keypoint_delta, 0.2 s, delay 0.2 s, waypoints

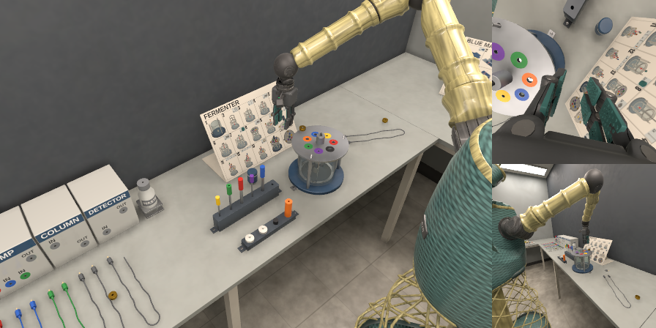R 117 859 1167, 0 100 0, -82 0 57, 36. Base. Camera 1112, -2 68 73, 100 3 0

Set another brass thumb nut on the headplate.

R495500498502500500502500500 B561505607
